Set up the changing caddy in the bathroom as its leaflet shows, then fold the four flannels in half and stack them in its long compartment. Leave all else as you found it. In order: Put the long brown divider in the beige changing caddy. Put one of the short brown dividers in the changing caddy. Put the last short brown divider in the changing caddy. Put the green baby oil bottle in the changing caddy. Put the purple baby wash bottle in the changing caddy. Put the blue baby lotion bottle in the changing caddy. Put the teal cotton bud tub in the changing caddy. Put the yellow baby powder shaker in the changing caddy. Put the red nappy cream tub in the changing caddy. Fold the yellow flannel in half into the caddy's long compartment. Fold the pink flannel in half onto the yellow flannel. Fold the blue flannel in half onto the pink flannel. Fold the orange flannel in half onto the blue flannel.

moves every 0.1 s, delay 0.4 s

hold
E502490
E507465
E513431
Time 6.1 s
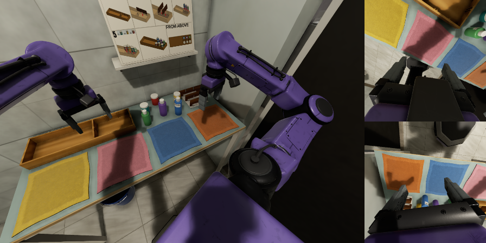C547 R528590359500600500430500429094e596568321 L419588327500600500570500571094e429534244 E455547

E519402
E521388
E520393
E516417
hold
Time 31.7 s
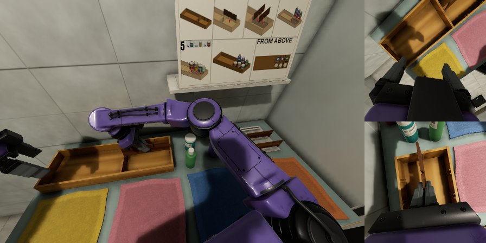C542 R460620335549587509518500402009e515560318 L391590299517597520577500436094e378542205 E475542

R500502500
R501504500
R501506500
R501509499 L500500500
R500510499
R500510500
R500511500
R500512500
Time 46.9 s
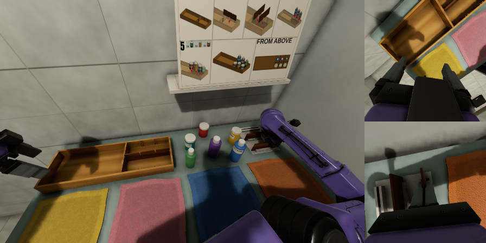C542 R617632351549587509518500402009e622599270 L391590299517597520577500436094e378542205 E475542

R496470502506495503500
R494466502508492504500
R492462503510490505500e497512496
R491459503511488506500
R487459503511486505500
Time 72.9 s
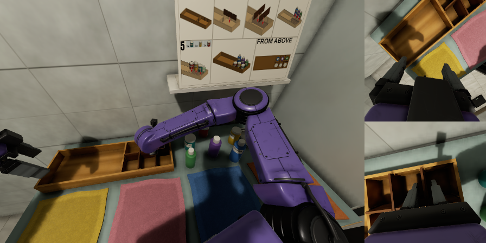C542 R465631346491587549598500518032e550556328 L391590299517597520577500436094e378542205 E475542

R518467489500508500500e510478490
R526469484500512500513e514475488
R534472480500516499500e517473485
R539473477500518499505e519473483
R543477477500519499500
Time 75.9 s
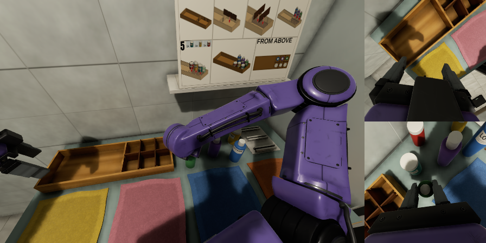C542 R509615329521586546591500458030e576537315 L391590299517597520577500436094e378542205 E475542

hold
R500500500500500500493
hold
hold
R500500500500500500504
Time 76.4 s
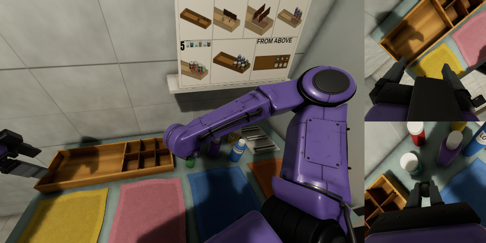C542 R509615329521586546591500458023e575537315 L391590299517597520577500436094e378542205 E475542

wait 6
R500495500
R500488500
R500479500
R500473499e508493491
R500469499e508493491
R497469499500499500500
R489472500500495500500
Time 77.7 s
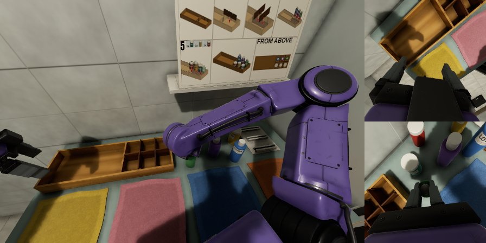C542 R509612329521587546591500459023e577536313 L391590299517597520577500436094e378542205 E475542

R479476500500491500500
R470484499500486500500
R465491498500484500500
R462496498500482500500
R462498499500482501500e479506512
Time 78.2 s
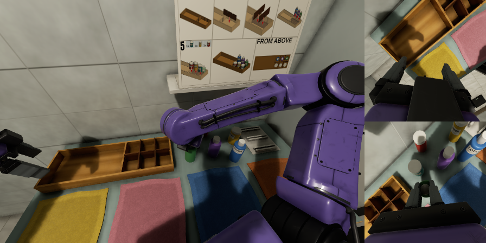C542 R507599329519587546592500462023e577532310 L391590299517597520577500436094e378542205 E475542

R462499500500481501500e480509513
R463500503500481501500e481512514
R465501509500482500500e483514514
R469501517500484500500
R477502526500487501500
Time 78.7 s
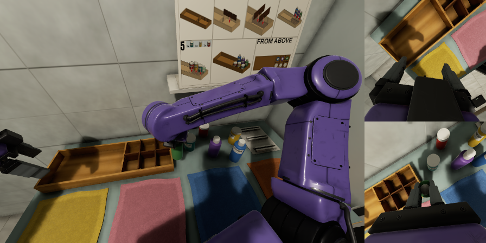C542 R490595329507587549599500487023e568533314 L391590299517597520577500436094e378542205 E475542

R486502533501490501500
R492502536501493501500
R494502535501494500500
R495502530500495500500e501516509
R496501523
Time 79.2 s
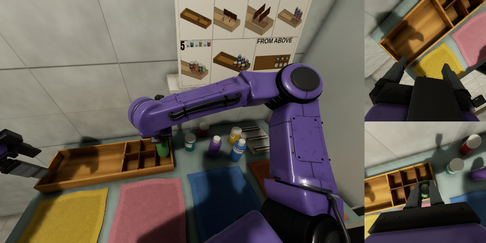C542 R476596336494587549599500513023e563540320 L391590299517597520577500436094e378542205 E475542

R498501513
R500500505
hold
hold
hold
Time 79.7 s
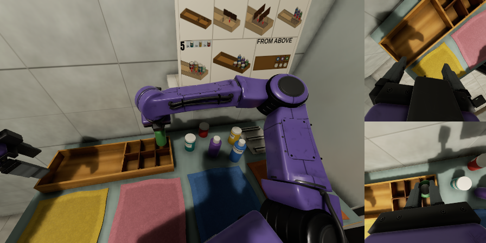C542 R473597349490587549598500521023e563545323 L391590299517597520577500436094e378542204 E475542

R500504500
R500509500500499500500
R500516499
R501521500
R501523500
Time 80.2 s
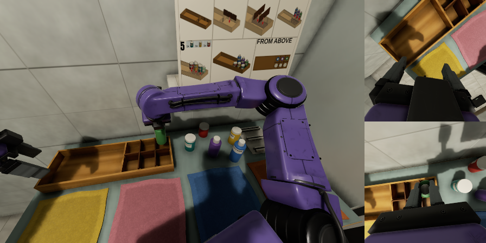C542 R473597350490587549598500521023e563546323 L391590299517597520577500436094e378542205 E475542

R501522500
R500519499e499510504
R500517499e499510504
R500514499
R501511500
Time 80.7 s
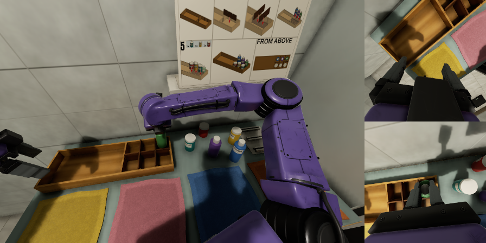C542 R473606350490587549598500521023e563549325 L391590299517597520577500436094e378542205 E475542

R501508500
R500505500
hold
hold
hold
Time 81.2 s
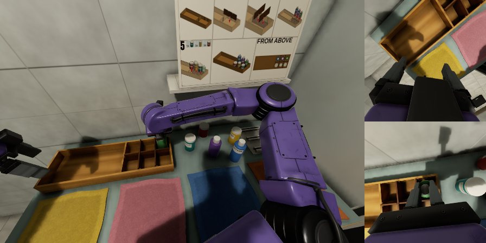C542 R474613350490587549598500521023e562552326 L391590299517597520577500436094e378542205 E475542

hold
hold
R500503500500500500505
hold
R500503500499500500510
R500503500499500500507
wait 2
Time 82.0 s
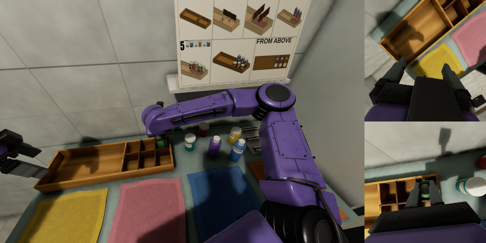C542 R473613350489586549598500521023e562552326 L391590299517597520577500436094e378542205 E475542

R500502501500500500512
hold
hold
R500500500
R500500500500500500506
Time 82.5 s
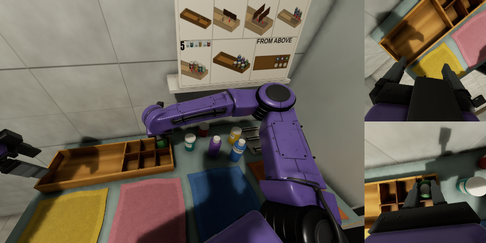C542 R473613350489587549598500521030e562552326 L391590299517597520577500436094e378542205 E475542

hold
hold
hold
hold
hold
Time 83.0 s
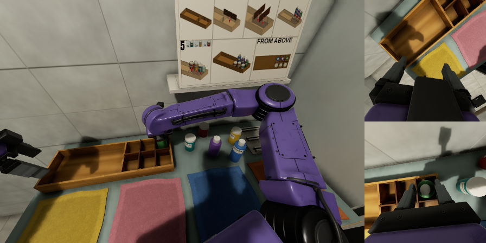C542 R473613350489587549598500521048e562552326 L391590299517597520577500436094e378542205 E475542

R500496497
R501491493
R501485488
R502482484500501500503
R504482478500503500500
R508484472500506500500e499484493
R512488466500510500503e498481491
R518491465500514500504e498478488
